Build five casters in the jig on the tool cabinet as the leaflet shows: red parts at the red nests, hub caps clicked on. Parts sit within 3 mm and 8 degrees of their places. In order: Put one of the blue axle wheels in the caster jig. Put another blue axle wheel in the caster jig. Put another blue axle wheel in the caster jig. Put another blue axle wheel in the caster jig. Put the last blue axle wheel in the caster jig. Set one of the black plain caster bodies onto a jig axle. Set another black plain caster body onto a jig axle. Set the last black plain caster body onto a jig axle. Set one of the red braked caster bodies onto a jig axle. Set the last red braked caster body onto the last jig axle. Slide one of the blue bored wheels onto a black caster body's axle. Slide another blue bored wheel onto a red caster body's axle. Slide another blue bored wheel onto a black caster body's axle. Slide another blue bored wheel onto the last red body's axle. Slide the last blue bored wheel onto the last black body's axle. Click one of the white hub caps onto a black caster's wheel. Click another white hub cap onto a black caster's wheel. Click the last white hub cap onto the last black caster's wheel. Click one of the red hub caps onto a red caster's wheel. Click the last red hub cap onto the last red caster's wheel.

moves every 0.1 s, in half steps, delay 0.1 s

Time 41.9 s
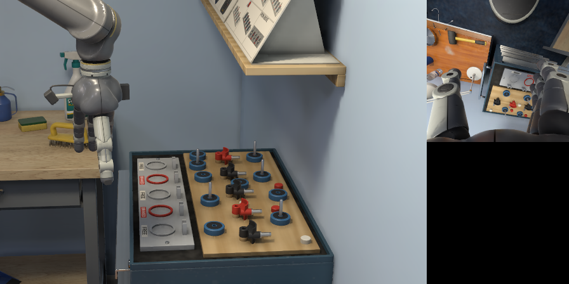C522 R447642580500600500469500595153t500408676i530590678m500590678r470590678e357533587

hold
Ri500503499r500503499
Ri500513494r500513494
Ri500520490r500520490
Ri500528482r500528482
Ri500522485r500522485
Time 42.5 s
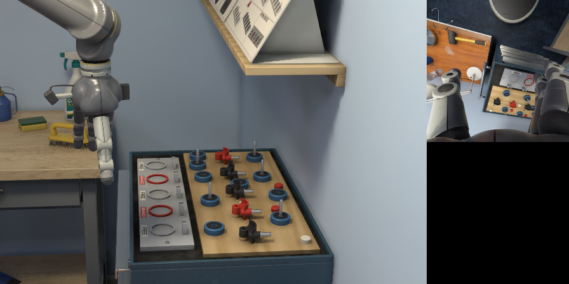C522 R447642580500600500469500595153t500408676i530609669m500590678r470609669e357533587

Ri500515489r500515489
Ri500508494r500508494
hold
hold
B501500504
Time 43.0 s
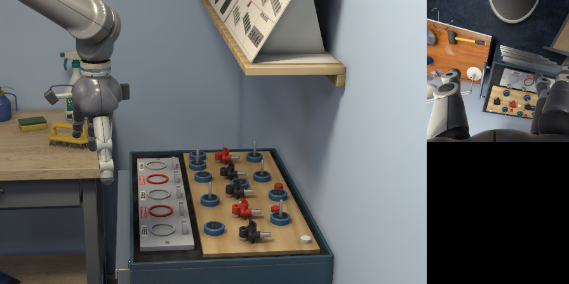C522 R447642581500600500469500595153t500407676i530624658m500590678r470624658e357533587

B503500513
B505500525
R500500503 B507500538
B509500549
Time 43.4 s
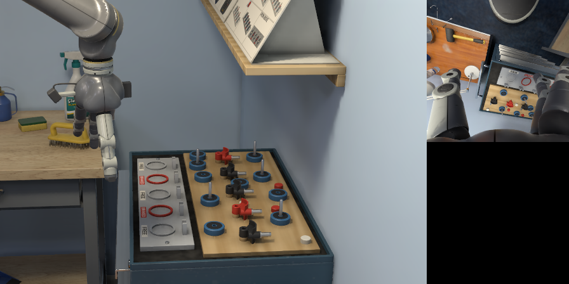C522 R448642588500600500464500593153t500407676i530624658m500590678r470624658e358533590

R500500503 B511501558
R500500503 B513501566
B514501570
R499500502 B515501573
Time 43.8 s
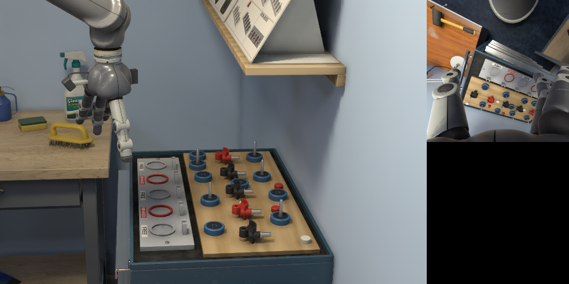C522 R449642616500600500447500585153t500407676i530624658m500590678r470624658e360533602

B515501575
B514501574
B513501570
B513501565
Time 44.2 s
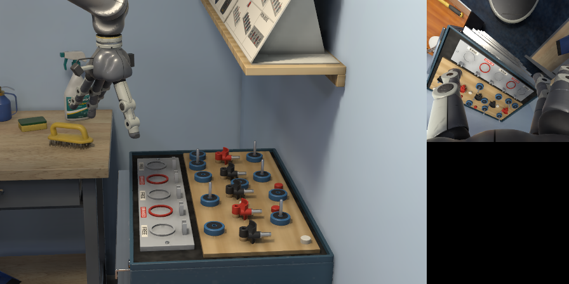C522 R442642649500600500429500571153t500407676i530624658m500590678r470624658e359533615

B511501557
B509501547
B507500536
B505500524
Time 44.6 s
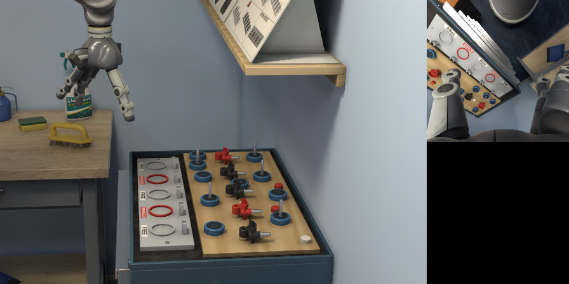C522 R433642671500600499419500558153t500407676i530624658m500590678r470624658e357533623

R502500497 B503500512
B504500498
R502500497 B510500482
B519500467
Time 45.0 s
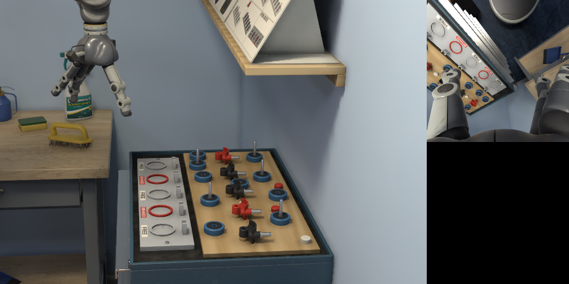C522 R432642675500600500418501557153t500407676i530624658m500590678r470624658e358533625

R506502502 B528499453
R504502501 B535498441
B540498434
B543497431
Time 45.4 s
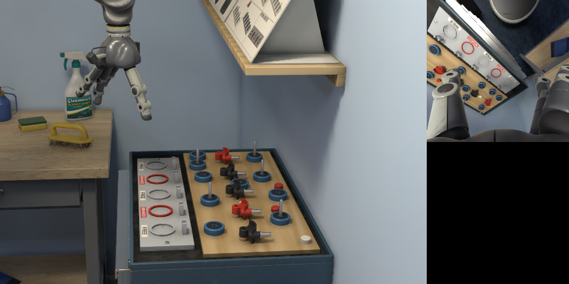C522 R453642667500600500427501568153t500407676i530624658m500590678r470624658e373533630

B543497428
B542497432
B539498438
B533498448
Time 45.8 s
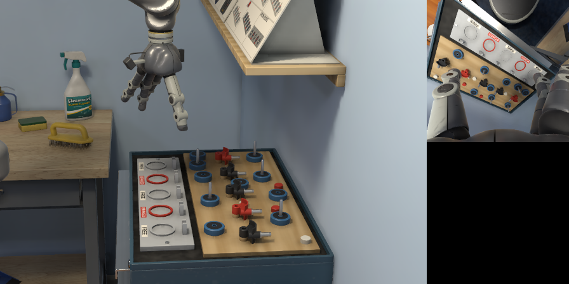C522 R479642653500600500443500582153t500407676i530624658m500590678r470624658e392533634

B525499458
B517499473
B508500487
R498498503
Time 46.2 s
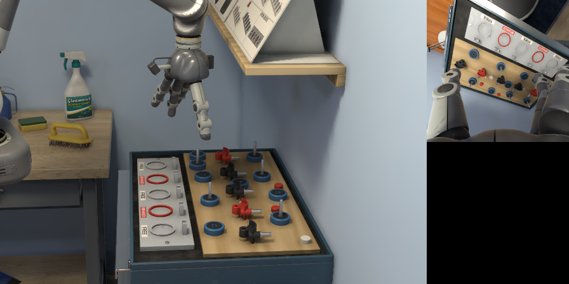C522 R491642643500600500453500588153t500407676i530624658m500590678r470624658e401533634

hold
hold
hold
hold
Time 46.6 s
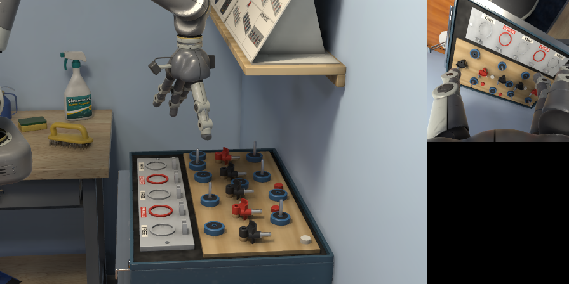C522 R491642643500600500453500588153t500407676i530624658m500590678r470624658e401533634

hold
hold
R500506500
R500516500e500516500
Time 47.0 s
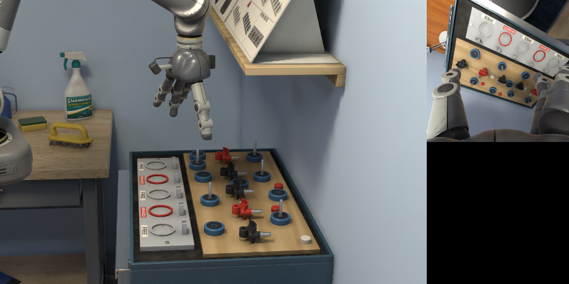C522 R491642643500600500453500588153t500407676i530624658m500590678r470624658e401533634

R500528500e498530499
R500536500e500540500
R500546500e502542501
R500554500e504544501
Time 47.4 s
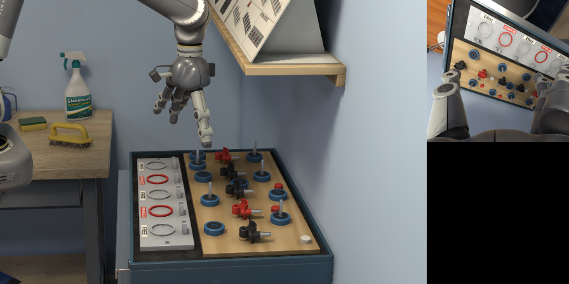C522 R491649643500600500453500588153t500407676i530624658m500590678r470624658e401541634

R500548500e503542500
R500540500e500540500
R500538500e500540500
R500540500e500540500
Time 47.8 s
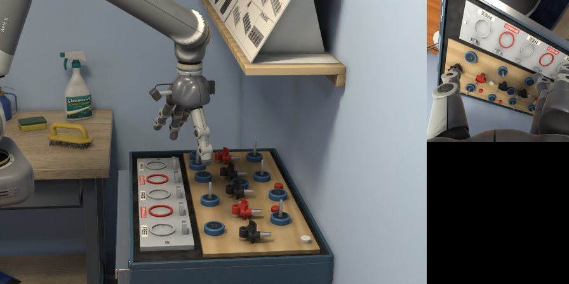C522 R491659643500600500453500588153t500407676i530624658m500590678r470624658e402550634

R500538500e498540499
R500536500e497540500
R498540499e500540500
R500540500e500540500
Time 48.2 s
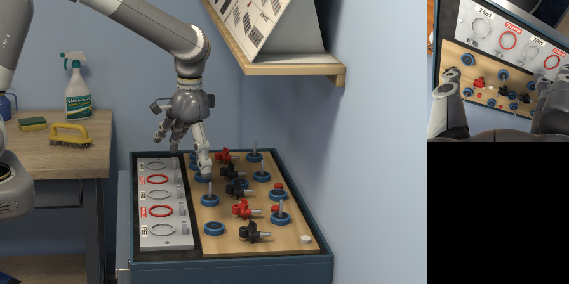C522 R491668643500600500453500588153t500407676i530624658m500590678r470624658e402559634

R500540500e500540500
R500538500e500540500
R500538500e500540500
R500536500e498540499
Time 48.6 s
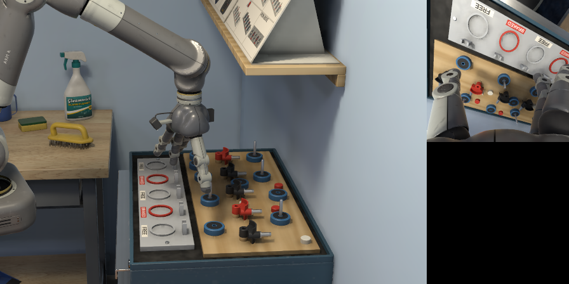C522 R491677643500600500453500588153t500407676i530624658m500590678r470624658e402567634

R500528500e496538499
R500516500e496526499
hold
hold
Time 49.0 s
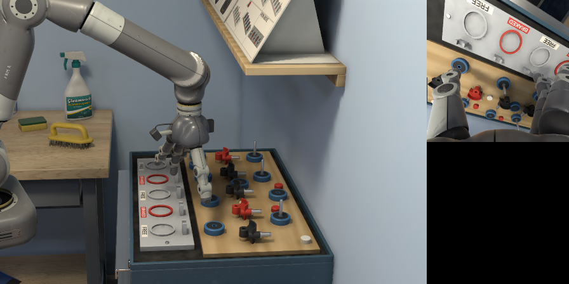C522 R491682644500600500453500588153t500407676i530624658m500590678r470624658e401573634

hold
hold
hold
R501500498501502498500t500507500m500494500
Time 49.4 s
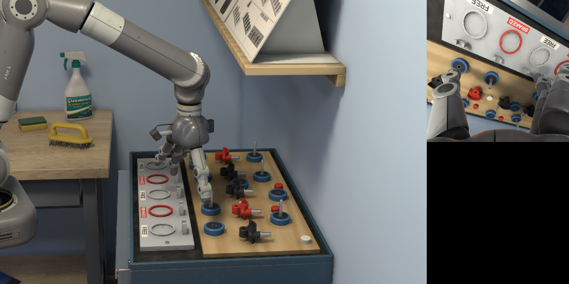C522 R491682644500600500453500588153t500407676i530624658m500590678r470624658e401573634

R503500500502504497500t500512500m500488500
R507500500504506495500t500511500m500489500
R510500500502506494500t500510499m500490499
R512500501504508491500t500508499m500489499
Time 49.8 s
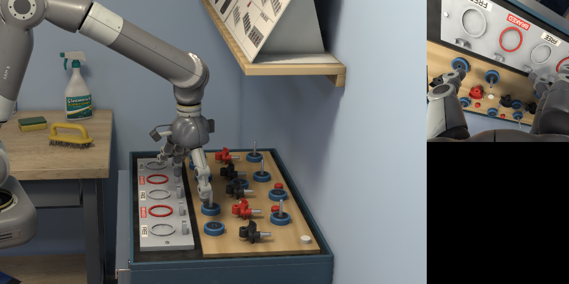C522 R492682643503600501457500590135t500420676i530624658m500577678r470624658e400573633

R513498502506510489500t500507500m500489500
R514498501506512489500t500506500m500488500
R516500502507512490500t500507500m500487500
R514502501507512490500t500507500m500488500
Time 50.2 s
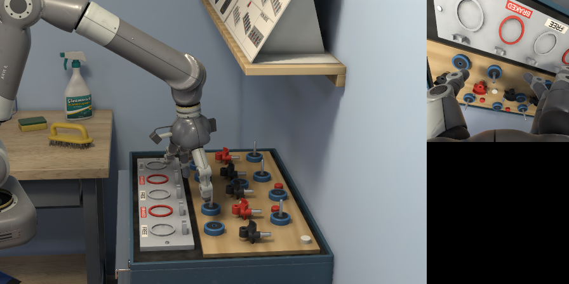C522 R496682644511599505464499593112t500427676i530624658m500563678r470624658e399572632

R514500501506512489500t500508499m500488500
R513500502506510489500t500508499m500488500
R513502502506510489500t500509500m500488500
R514504501507512488500t500509500m500488500
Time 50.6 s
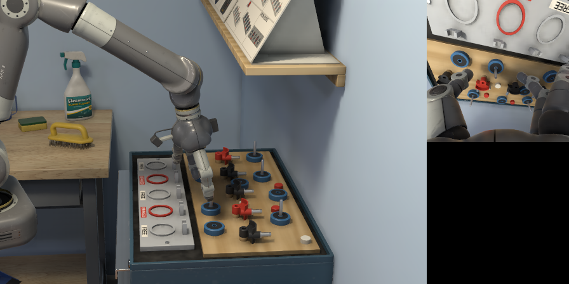C522 R499682645519598508473497596089t500436676i530624658m500549678r470624658e397572632

R514502501507512488500t500510500m500488500
R514502501506512489500t500510500m500488500
R514502501506510489500t500510500m500488500
R512504501504508491500t500511500m500488500
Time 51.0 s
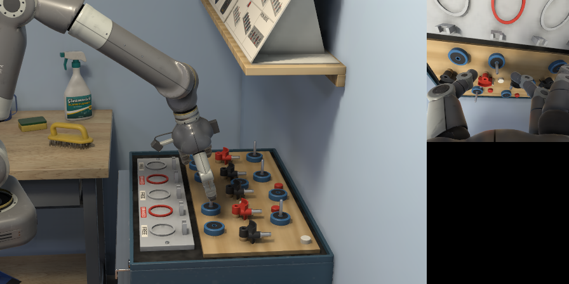C522 R503683645528595511481494598065t500447676i530624658m500535678r470624658e396571631

R509504502505508494500t500512500m500488500
R506502502504506495500t500512500m500495500
R504502501501502496500t500512500m500495500
Rt500512500m500497500
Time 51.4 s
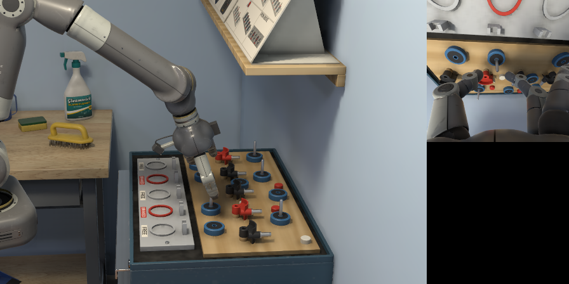C522 R504683645532594512485493599043t500459676i530624658m500525678r470624658e395571631

Rt500512500
Rt500512500
Rt500503499i500501499m500494498r500501499
Rt500508497i500498502m500485495r500498502
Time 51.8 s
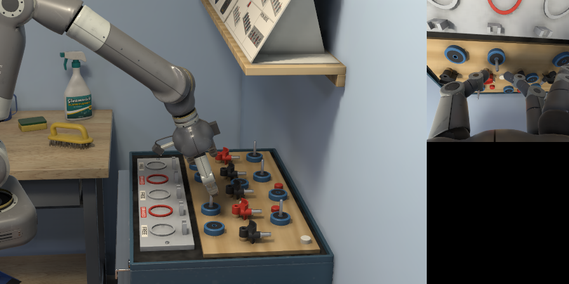C522 R504683645533594512485493599027t500471676i530623658m500522678r470623658e395571631

Rt500502500i500501499m500499500r500501499
Rt500508498i500499500m500494498r500499500
Rt500500501i500503497m500509503r500503497
R500502500t500501501
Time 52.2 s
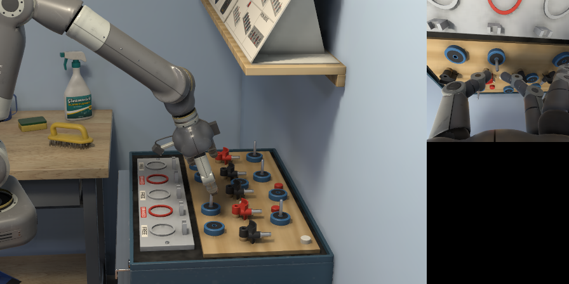C522 R504683645533594512485493599016t500476674i530620661m500515676r470620661e395571631

R502514501500502500500
R502528501503502500500
R502536501i500505496r500505496
R501534498
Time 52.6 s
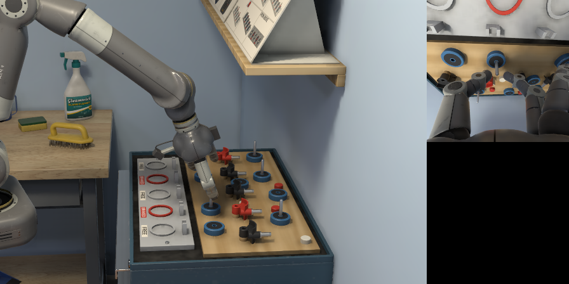C522 R505689646533594513486492599024t500475676i530622659m500522678r470622659e398572632

R500524500i500503497r500503497
R499514502
hold
R498502499
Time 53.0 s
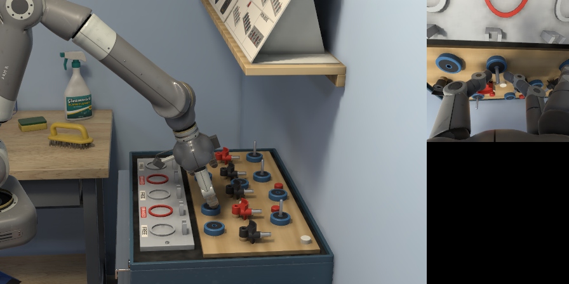C522 R505692646533594513485492599024t500475676i530625656m500522678r470625656e400572632

hold
hold
Rt500504500m500496500
Rt500505500m500495500
Rt500505500m500495500
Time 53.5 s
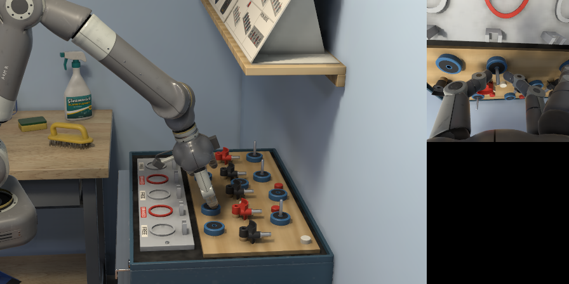C522 R504693646533594513485492599019t500478676i530625656m500520678r470625656e400572632

Rt500505500m500495500
Rt500505500m500495500
Rt500502500m500499500
Rt500505498i500497502m500491497r500497502
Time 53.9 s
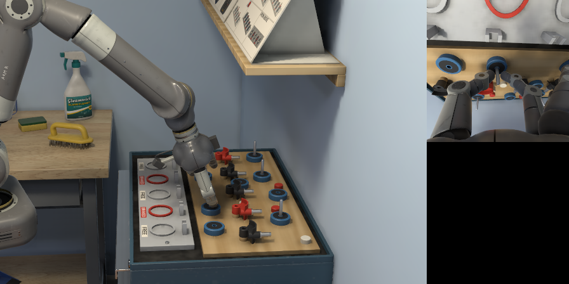C522 R504693646533594513485492599009t500483676i530625656m500515678r470625656e400572632

Rt500502500i500500501m500498500r500500501
Rt500505498i500498502m500492497r500498502
Rt500509497i500495504m500487495r500495504
R500498500t500510496i500493506m500485493r500493506
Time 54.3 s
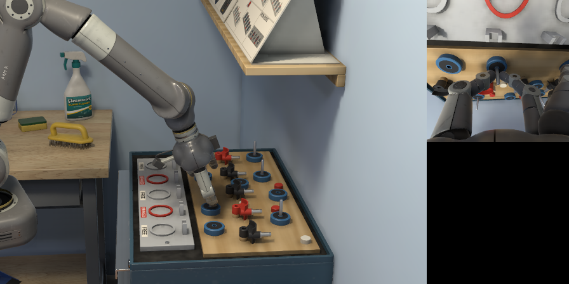C522 R504693646533594513485492599004t500485675i530623659m500511677r470623659e400572632

R500492500t500508497i500492506m500488495r500492506
R498484499i500492506r500492506
R490478490i500492506m500490496r500492506
R478472479t500506498i500492505m500491497r500492505
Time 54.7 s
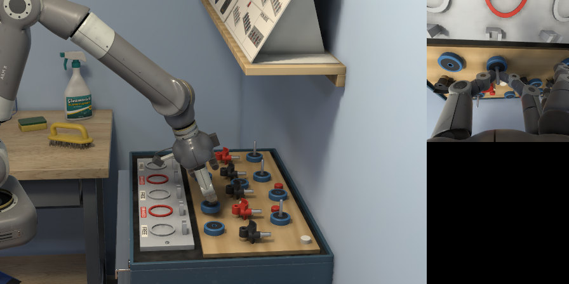C522 R504690645533593513485492599003t500485675i530613666m500511677r470613666e397572631

R464464468i500492505m500492497r500492505
R456458459t500505498i500492505r500492505
R444466448i500492505m500493497r500492505
R436478439t500504498i500492505r500492505
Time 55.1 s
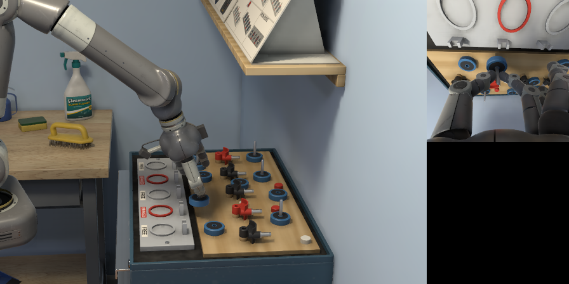C522 R494682636534593513485492599003t500485675i530604672m500511677r470604672e385569626

R430490433t500504499i500493504m500494498r500493504
R429500434499500502500i500496502r500496502
R441516446i500499500r500499500
R459528462
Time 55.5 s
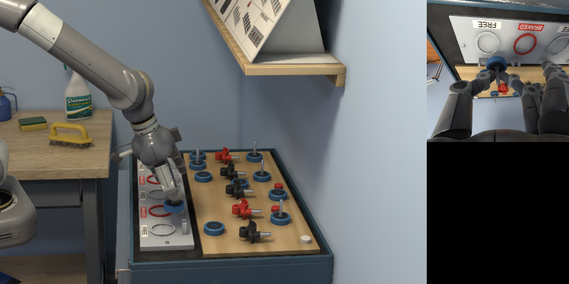C522 R479682622534593513485492599004t500485676i530597675m500512678r470597675e371568622

R478532476t500503499i500502499m500495498r500502499
R487526488i500504498m500496498r500504498
R493518492t500502499i500506497m500497499r500506497
R497510498i500508496r500508496
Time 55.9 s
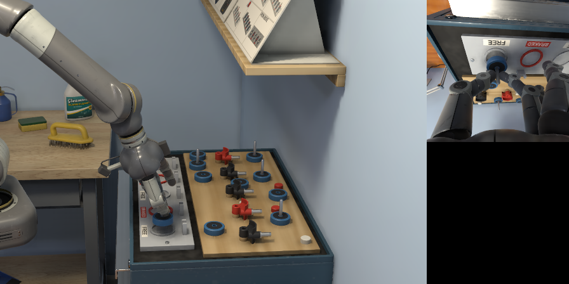C522 R476687618533594513485492599004t500485676i530601674m500512678r470601674e372568621

R498504499i500507496r500507496
Ri500506496r500506496
Rm500496498
hold
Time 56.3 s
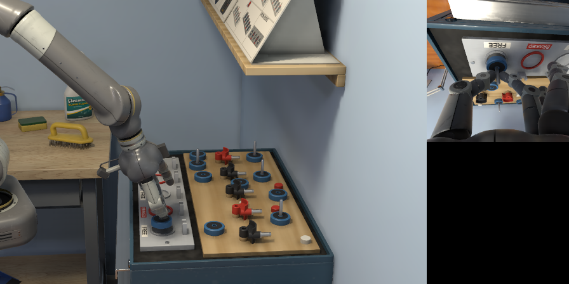C522 R475688618533594512486492599005t500485676i530608669m500512678r470608669e372568621

Rt500503499
Ri500499500m500495498r500499500
Rt500504499i500497502m500494498r500497502
Ri500495503m500493498r500495503
Ri500495503r500495503
R503506500i500495503m500494498r500495503
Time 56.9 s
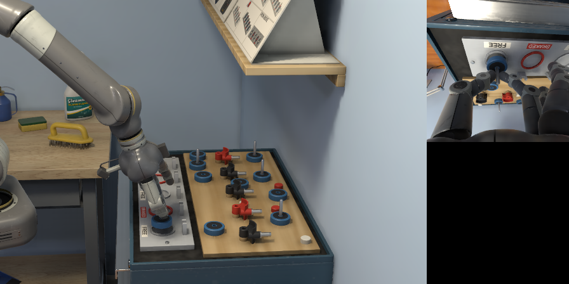C522 R476688618533594512486492599004t500485676i530606670m500512678r470606670e372568621

R503514500i500498501m500496498r500498501
R503518500t500502499i500502499m500497499r500502499
R500514500i500506497m500498499r500506497
R500510500t500501499i500509495m500498499r500509495
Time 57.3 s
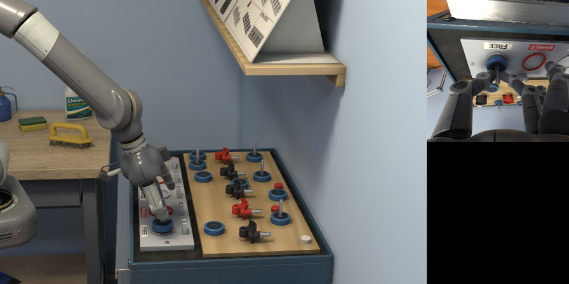C522 R476691618533594512485492599004t500485676i530604672m500512678r470604672e375568622

R500508500i500509494r500509494
Ri500507495r500507495
Rt500503499i500504497m500496498r500504497
Rt500505499i500498501m500493498r500498501
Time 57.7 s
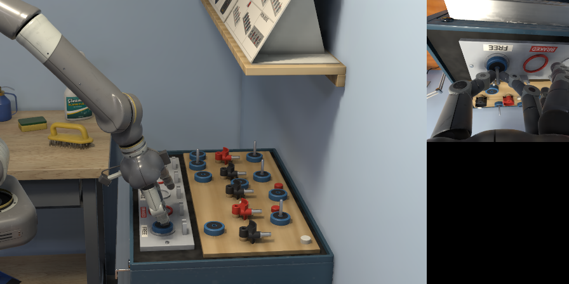C522 R476692618533594512485492599005t500484675i530614666m500512678r470613666e376568622

Rt500505498i500492505m500492497r500492505
Rt500504499i500494504m500494498r500494504
Rt500501499i500501500m500498499r500501500
R500498500t500499500i500506496m500501500r500506496
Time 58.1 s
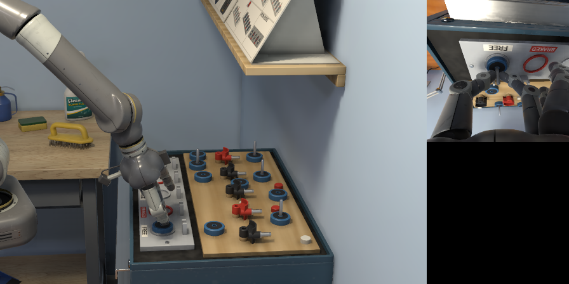C522 R476692618533594512486492599004t500485675i530609669m500512678r470609669e376568622

R500496500t500497500m500503500
R500492500t500496500i500503498m500504500r500503498
R500480500t500495500m500504500
R504470501t500493500i500505496m500508500r500505496
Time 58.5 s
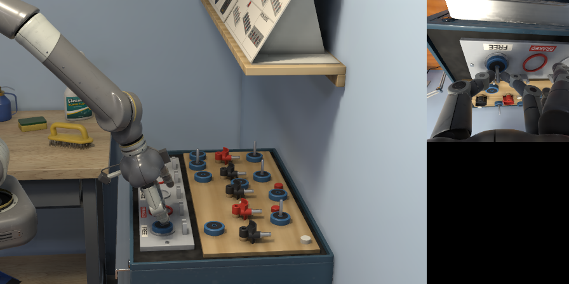C522 R476690618533594512485492599011t500481676i530615665m500515678r470615665e374568622

R522466504500500497500i500507494r500507494
R547470510i500508494r500508494
R572476517501500496500i500506495r500506495
R592480521500500493500i500504497r500504497
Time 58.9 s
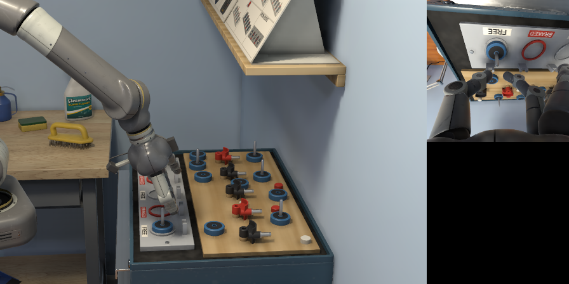C522 R486683620535593512485492599023t500476676i530624658m500522678r470624658e378568623

R599484522500500493500
R602488521502500491500i500504497r500504497
R603492522502500491500i500502498r500502498
R603494522500500490500
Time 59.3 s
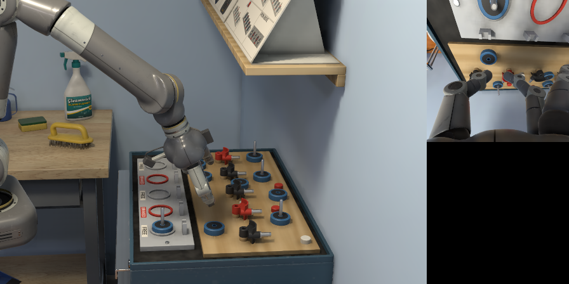C522 R508680625539591513485492599023t500476676i530624657m500522678r470624657e394571627

R602496524500500490500
R600496523502500491500i500502498r500502498
R602498521502500491500
R599502522500500490500
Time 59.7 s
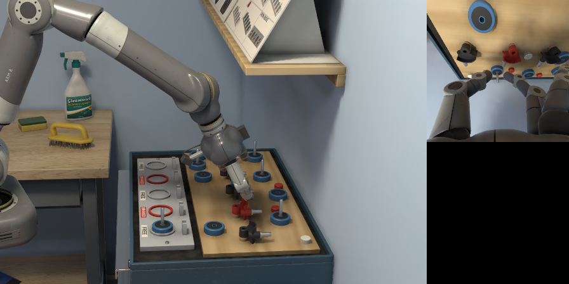C522 R530680630544589513485493599023t500476676i530622659m500522678r470622659e411577631

R586508519500500490500i500503497r500503497e560532517
R568514513
R546514509500500493500
R526512505
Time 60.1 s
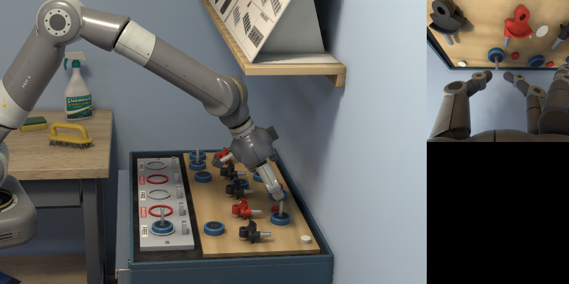C522 R546682634547587513484493599023t500476676i530622659m500522678r470622659e422583634

R510504503
hold
hold
hold
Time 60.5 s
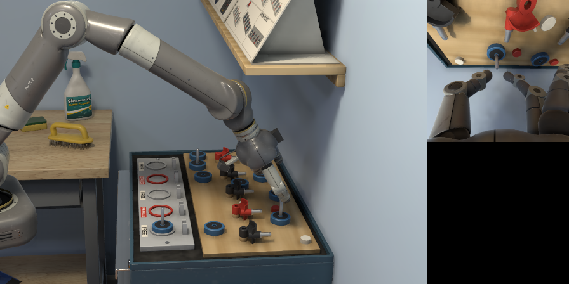C522 R547683634549586513484494599023t500476676i530622659m500522678r470622659e423584634

R500500500
hold
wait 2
R498514499
R497530498502498501500
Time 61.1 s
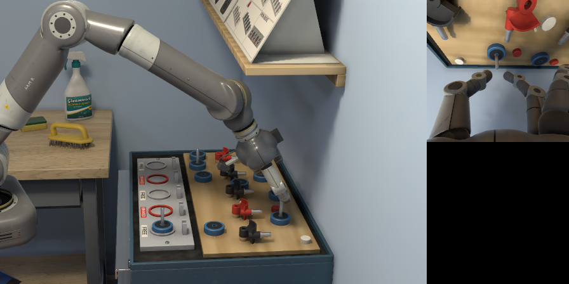C522 R547684634549586513484493599023t500476676i530622659m500522678r470622659e424584634

R498538499
R500534500
R499524502
R498514499
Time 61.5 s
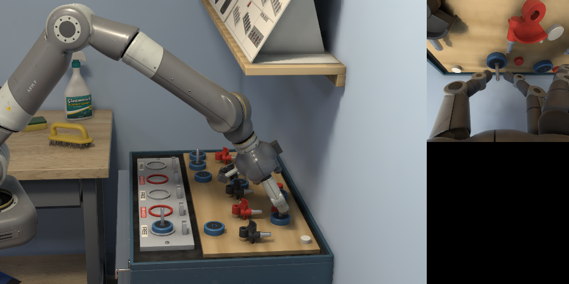C522 R547691634548586514483493598023t500476676i530622659m500522678r470622659e426586633

R498508499
R500502500
hold
hold
Rt500504500i500503498m500497500r500503498
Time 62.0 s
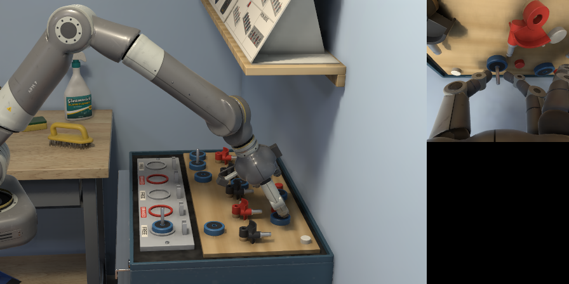C522 R547692634548586515483493598023t500476676i530622659m500522678r470622659e427586632

Rm500491500
Rt500504500m500495500
Rt500504500m500496500
Rt500504500m500496500
